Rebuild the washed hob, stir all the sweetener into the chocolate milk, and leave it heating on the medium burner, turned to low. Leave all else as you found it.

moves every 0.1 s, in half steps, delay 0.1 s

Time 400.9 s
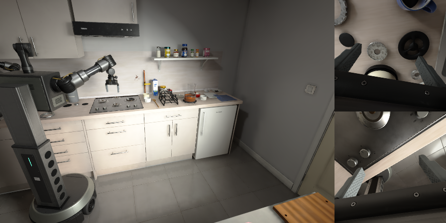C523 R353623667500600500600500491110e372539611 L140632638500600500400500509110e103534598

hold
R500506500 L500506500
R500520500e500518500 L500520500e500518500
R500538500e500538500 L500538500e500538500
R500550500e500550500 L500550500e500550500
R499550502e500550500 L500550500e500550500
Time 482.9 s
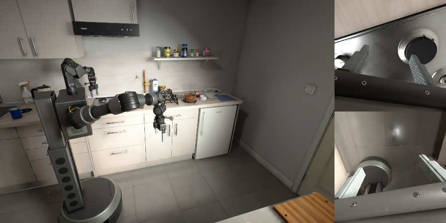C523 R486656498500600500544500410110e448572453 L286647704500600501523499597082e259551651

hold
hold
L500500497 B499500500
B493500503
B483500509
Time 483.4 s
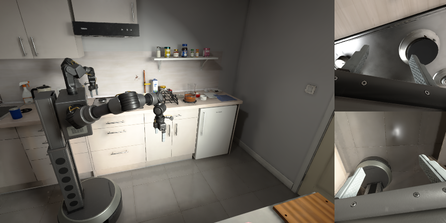C523 R486656499500600500544500410110e448572453 L285647703500600500524500597082e259551651

B470500514
B458500515
B447500519
L494496495 B440500525
R498500499 B435499530
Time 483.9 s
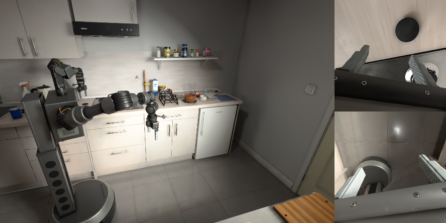C523 R470656503500600500551500414110e438572455 L253647690500600500516500599082e235551639

B433499533
B434499533
R500498500 B437500530
B443500529
B451500527
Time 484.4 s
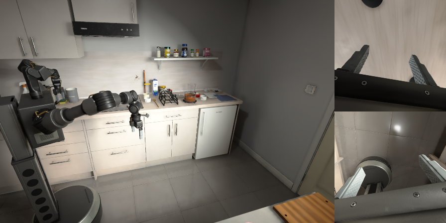C523 R442655504500600500561500421110e415572452 L204647665500600500504500600082e192551611

B461500523
B473500516
R504504501 L505502504 B486501509
hold
hold
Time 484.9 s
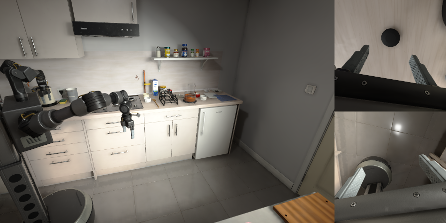C523 R429655504500600500565500424110e404572450 L182647651500600500499500600082e171551594

hold
hold
hold
L498498499
hold
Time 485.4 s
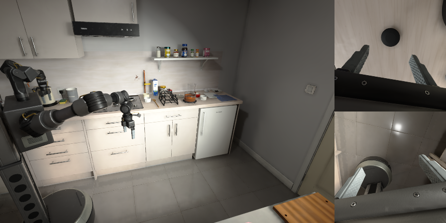C523 R430656504500600500566500425110e404572451 L182647651500600500498500600082e171551594

hold
hold
hold
L498502499 B500500500
L500516500
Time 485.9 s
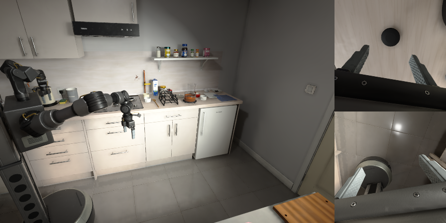C523 R430656504500600500566500425110e404572451 L183647651500600500498500600082e171551593

L500534500
L499556502
L497568500
L497560500
L500542500
